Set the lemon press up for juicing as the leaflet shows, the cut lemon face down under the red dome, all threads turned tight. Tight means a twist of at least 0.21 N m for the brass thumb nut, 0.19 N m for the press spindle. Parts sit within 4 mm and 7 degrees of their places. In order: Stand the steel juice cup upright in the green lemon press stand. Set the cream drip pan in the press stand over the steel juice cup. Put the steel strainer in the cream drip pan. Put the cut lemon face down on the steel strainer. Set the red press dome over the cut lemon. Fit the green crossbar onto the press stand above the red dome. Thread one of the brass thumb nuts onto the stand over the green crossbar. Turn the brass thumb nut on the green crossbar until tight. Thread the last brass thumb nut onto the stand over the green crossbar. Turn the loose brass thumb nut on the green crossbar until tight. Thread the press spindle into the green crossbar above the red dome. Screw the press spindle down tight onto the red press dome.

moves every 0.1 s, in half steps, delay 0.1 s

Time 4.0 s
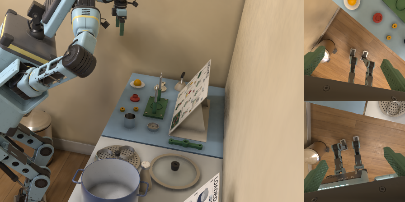C532 R445684627500600500525500403110e449658556 L473692726500600501526500403110e406661755

hold
B501499495
B505498484
B511496468
B516493454
B519491442
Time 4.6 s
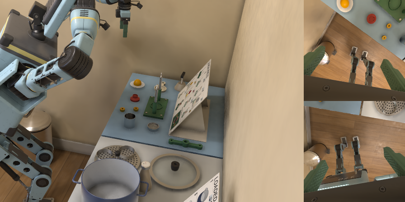C532 R446684621500600500519500402110e447658551 L481692718501600500520500402110e414661752

B521489434
B522489430
B522489431
B521490435
B519491442
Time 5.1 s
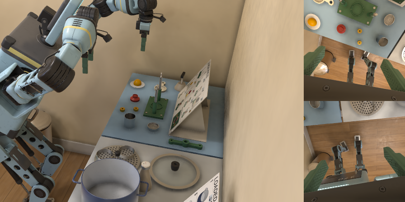C532 R451684595500600500493500400110e434658528 L509692679500600500494500400110e451661731

B515493453
B510495468
B505498484
hold
hold
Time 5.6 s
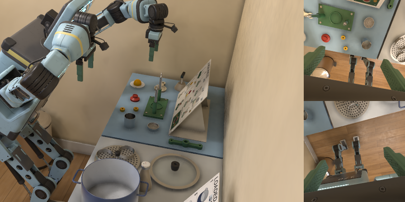C532 R451684581500600500480500402110e423658515 L520692657500600501481501402110e472661713

hold
hold
hold
hold
hold
L490520490500500500467
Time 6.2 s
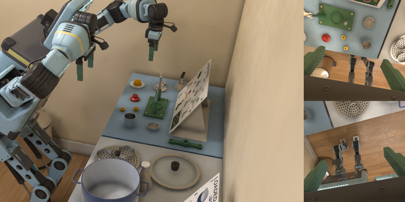C532 R451684581500600500481500402110e424658515 L519692658501600500482500402110e471661714

L478544480500502500500
L471566471498506500500
L465580465498508500500
L461588463500510502500e512524506
L461592465500512502500e512522502
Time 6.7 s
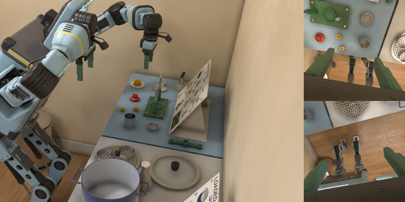C532 R451684581500600500481500402110e424658515 L513706652501600500478500402077e473666717

L465594467500512500500e514526498
L467596469500512500500e518532492
L469596469500510500500e520536488
L471596471498510500500e520538488
L474600476498512502500e520540484
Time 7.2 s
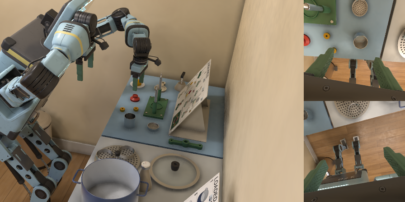C532 R451684581500600500481500402110e424658515 L504732643501600500468501405077e478674715

L478600480500512502500e520542480
L500500500500500500500
hold
hold
hold
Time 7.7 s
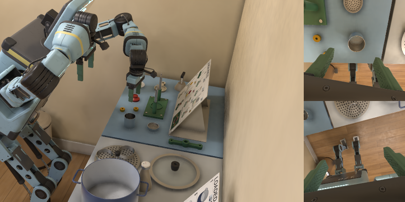C532 R451684581500600500481500402110e424658515 L501742640500600500463500407077e480678714

hold
R502502496 L500504500
R506510480 L496524496500502500500
R515522458 L490550492500504500500e508516490
R525538438 L488578488500506500500e512526484
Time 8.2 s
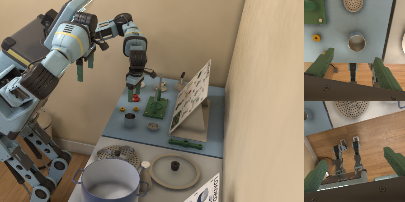C532 R451685580500600500481500402110e423659514 L501745640500600500463500407077e480679713

R531552427 L488592488500508500500
R529564429 L490582492500508500500
R523570438e477550458 L496558496500504500500
R515562462 L500528500
R506548482 L500508500
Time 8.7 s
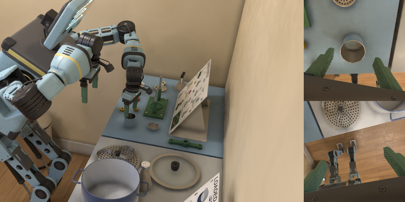C532 R458700562499600500481500402110e419672502 L498765637500600500457500410077e484688710

R502526494
R502508498
hold
R500500500
L500502502
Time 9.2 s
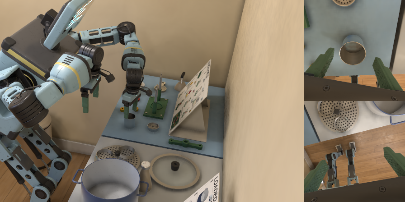C532 R460706559500600500481500402110e418676500 L498766637500600500458500409077e484689710

L500518504
L498534506500500500492
L498540506
L500534502
L500520500
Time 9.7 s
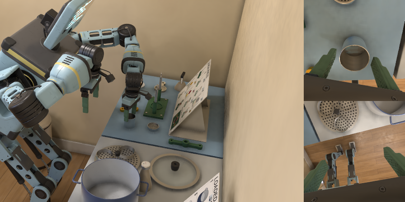C532 R459707559500600500481500402110e418676500 L498773638500600500458500409069e484692710

hold
hold
L500500500500500500481
hold
hold
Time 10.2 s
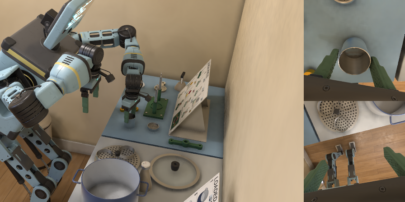C532 R459706559500600500481500402110e418676500 L498775638500600500458500409055e485694710

hold
hold
L500500500500500500495
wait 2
L500478504
L500456512500502500500e492472514
L501444538500508500500e483466540
L503446566500516500500e475472566
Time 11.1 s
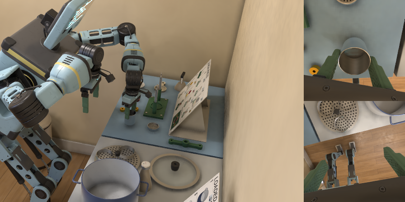C532 R459706559500600500481500402110e418676500 L498768640500600500456500410055e484691711

R500500502 L510452584500522500500e466480583
L518458590500524500500e462488583
L528468591500526502500e465500571
L542470585500526500500e467500559
L557478577500524500500e475506544
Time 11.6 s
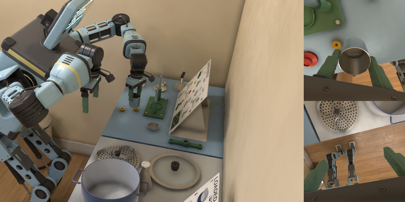C532 R459707559500600500481500402110e418676500 L503757663500600499438499422055e475686732

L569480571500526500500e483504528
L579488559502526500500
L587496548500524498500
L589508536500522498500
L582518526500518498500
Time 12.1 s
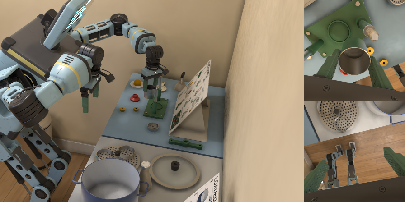C532 R459707559500600500481500402110e418676500 L523754680499600499422499438055e472688738

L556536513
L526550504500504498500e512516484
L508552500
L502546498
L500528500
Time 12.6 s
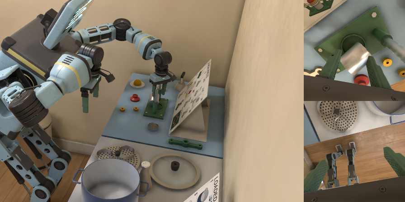C532 R459707559500600500481500402110e418676500 L533764683500600500418500443050e476693733

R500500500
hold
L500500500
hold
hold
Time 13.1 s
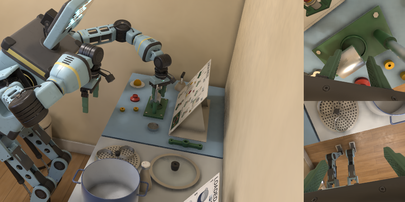C532 R459707559500600500481500402110e418676500 L533767683500600500418500443050e476695733

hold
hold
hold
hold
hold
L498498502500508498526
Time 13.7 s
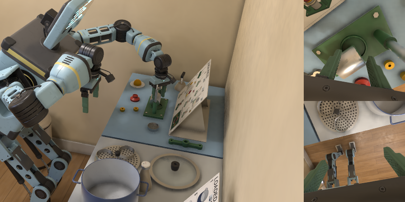C532 R459707559500600500481500402110e418676500 L533767683500600500418500443050e476695733

L496498506500518494500
L496498508500526492500
L494498510502532490500
L494498512502534488500
L494500510502536490500
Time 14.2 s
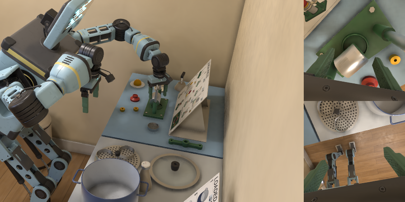C532 R459707559500600500481500402110e418676500 L532766685506600500409505459076e474695736

L494500510500536490500
L494502510500536488500e484498524
L494504512502536488500e482498524
L492504510502534490500e482502526
L492508510500534490500e482508526
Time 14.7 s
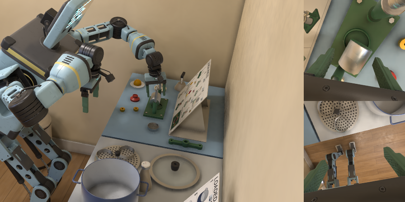C532 R459706559500600500481500402110e417676500 L531766688516599498402516492076e469695743

L494506510500532490500e482506524
L494506508502526492500e486504520
L496504504500518494500e490502512
L498502502500510498500
hold
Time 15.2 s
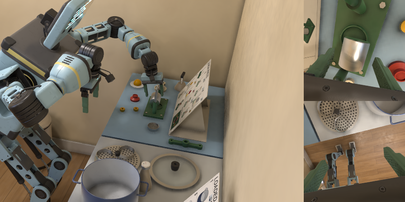C532 R459706559500600500481500402110e417676500 L529768690523597494405523518076e465697748

L500500500500500500500
hold
L502502500
L506518498
L508532496500498500494
L508538496
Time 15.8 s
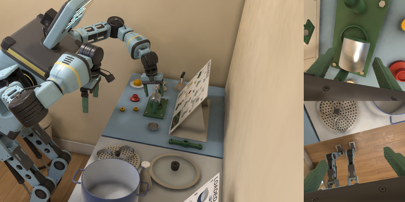C532 R459706559500600500481500402110e417676500 L529770690523597493405524520076e466697748

L508534498
L504520500
L502506500
hold
L500500500500500500480
hold
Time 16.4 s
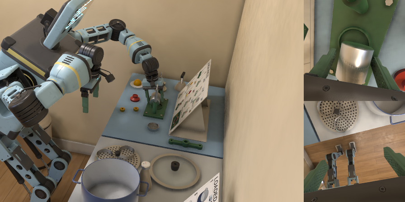C532 R459706559500600500481500402110e417676500 L531776689523597494405524519070e467700746

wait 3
L500500500500500500494
hold
hold
L496484494500500492500
L490470488502504484500
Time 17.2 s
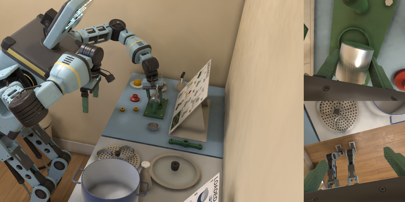C532 R459707559500600500481500402110e417676500 L531776689523597494405524519055e467700746

L490468488506510478500
L494476494508514474500
L498484496513518472500e488492514
L500488498517520472500e492492508
L500492498519520472500e496496506
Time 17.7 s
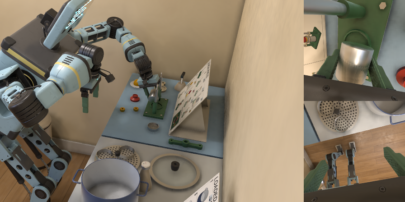C532 R459707559500600500481500402110e418676500 L529770687542591497414541531055e464698750

L502492500518522474500
L502496500518522476500
L502496498518522476500
L502498498520522478500
L502498500522522478500
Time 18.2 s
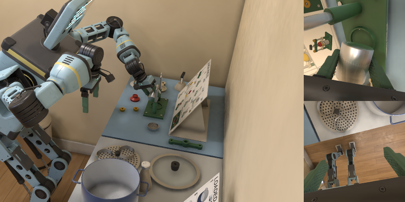C532 R459706559500600500481500402110e418676500 L530768687563578501434552555055e463698751

L504498498522522478500
L504498498522522478500
L504498498522522478500e498520502
L504498498522522480500
L504498498522522480500
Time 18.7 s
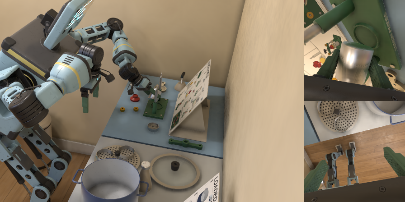C532 R459706559500600500481500402110e418676500 L531767686577563501459549577055e463701751

L504500498524522480500
L504502498524520480500e494526508
L506500496524520480500
L506500498524522480500
L506500496524522480500e492518508
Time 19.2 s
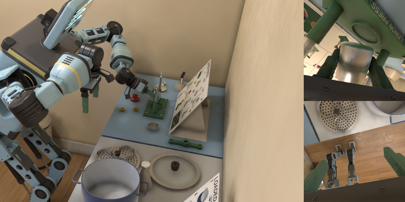C532 R459707559500600500481500402110e418676500 L532767686588548498483534592055e462706752

L506504496524522482500
L508506496524522482500
L508506496524520482500e496514504
L506508496524518484500e494520504
L506512496520516488500e494520504
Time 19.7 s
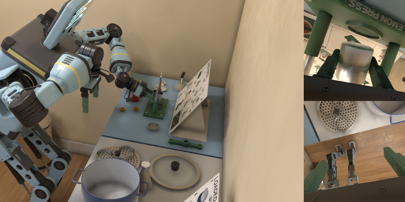C532 R459707559500600500481500402110e418676500 L534768685593534489507512599055e461710753

L506514498512512490500e496516502
L502510500506506494500e498510500
L500502500
hold
hold
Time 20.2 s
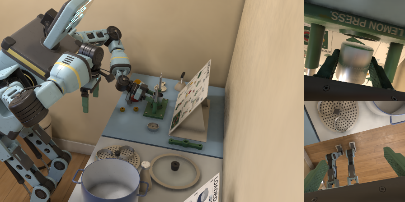C532 R459706559500600500481500402110e418676500 L535771684594529484517500599055e460714754

L502502500500500498500
L504504498498500494500
L504510498498500492500
L502514500498500494500
L500516500500500496500
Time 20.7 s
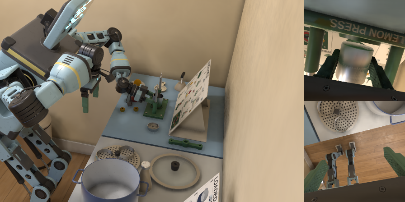C532 R459707559500600500481500402110e418676500 L536772684596525484517500599055e460716753

L500514500
L500510500
hold
hold
L500502500500500502513
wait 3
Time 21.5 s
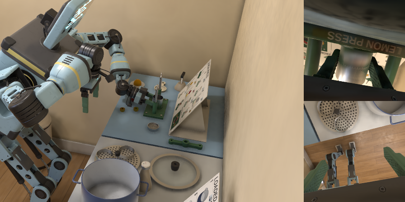C532 R459707559500600500481500402110e418676500 L536774684596523484517500599055e461718752

hold
hold
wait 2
L478492504
L456484509498498500500
L444478519492486506500
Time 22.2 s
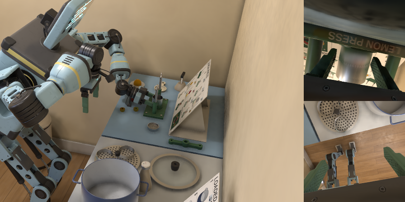C532 R460707559500600500481500402110e417676500 L534774684596524484517500599068e460717753

L445476531484474512500
L457478537478468516500
L471484541474464518500
L481488544474462520500e490484512
L487490546474462520500e492482508
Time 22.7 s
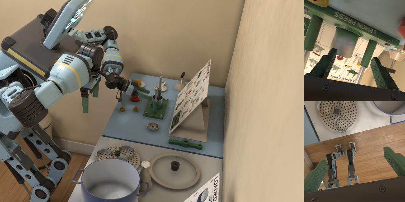C532 R459707559500600500481500402110e418676500 L521768692594533501493517598068e453716759

L493490546474462518500
L495492546474462518500
L495494546474462520500
L497496544474462520500
L501496544474462520500
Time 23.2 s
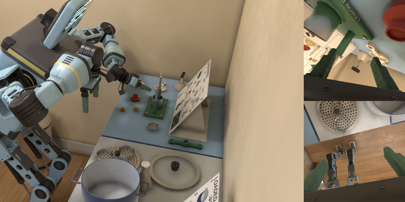C532 R459707559500600500481500402110e418676500 L519766705582552522455536582068e450712761

L503498542474462520500
L503500542474462520500
L505500542474462520528
L507500540474462520500
L509500540474462520500
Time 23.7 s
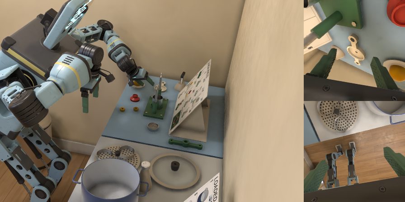C532 R459707559500600500481500402110e418676500 L520766717561573532424542549072e447709763

L513502538474462518500
L515502538474462518500
L517504536474462520500
L519506534474462520500e514488492
L523508532474462520500e518490488
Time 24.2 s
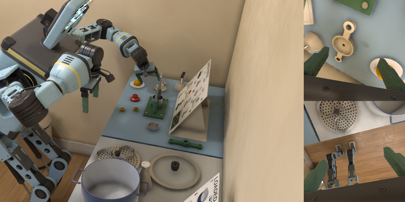C532 R459706559500600500481500402110e417676500 L523766728535589529406534508096e448707763

L527506533474462518500
L529512531474462518500
L536518527474464518500
L544526523474464518500
L546534521478466518500
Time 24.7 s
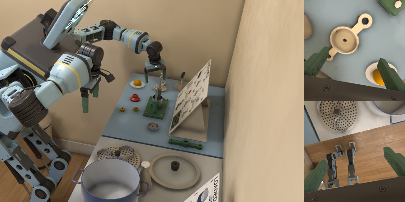C532 R459707559500600500481500402110e418676500 L531769736510599512407514467096e455707759

L536540513486476512500
L522540506492488504500
L508526504
L502508502500498500500
hold
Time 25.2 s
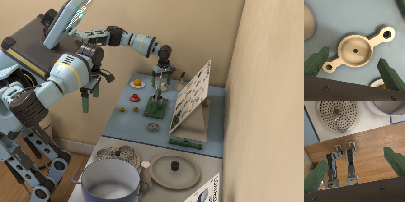C532 R459707559500600500481500402110e418676500 L539779739500600500414500450096e463711750

hold
L500512498
L500524494500500500492
L500528494
L500524498
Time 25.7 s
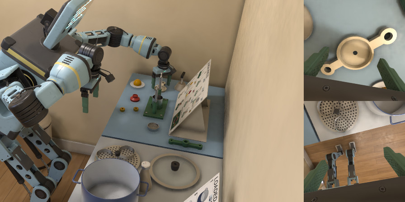C532 R459706559500600500481500402110e418676500 L539781738499600500414499449092e464712750

L500514500
hold
hold
L500500500500500500479
hold
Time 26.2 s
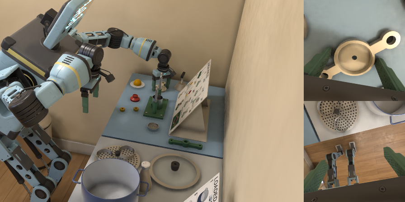C532 R459707559500600500481500402110e418676500 L539785738500600500414499449088e464714749

hold
hold
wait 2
L500474500500500500490
L498446498e492472510
L490418492
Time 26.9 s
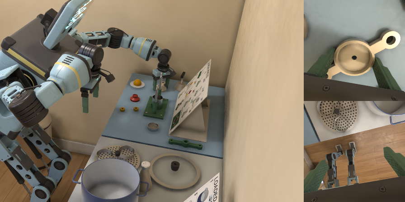C532 R459707559500600500481500402110e418676500 L539783738499600500414499449074e464713749

L482402484500498500500
L474398476500496500500
L467402465500496500500
L461408455
L459412445500496502500e488466510
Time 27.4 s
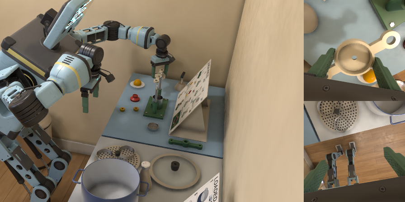C532 R459707559500600500481500402110e418676500 L533758732501600500415500447074e459704755

L461418435500496502500
L465424425500496502500
L476432416
L488440410500498502500
L506450404500496500500
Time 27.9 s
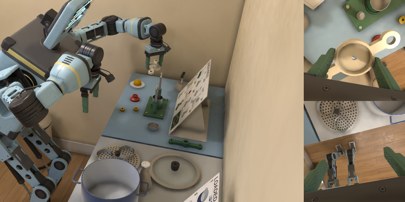C532 R459706559500600500481500402110e418676500 L524736714500600500417500445074e460697754

L520462400500496500500
L534480405e553478429
L542496413498498500500e547480429
L535514441e531494451
L521528470e516508476
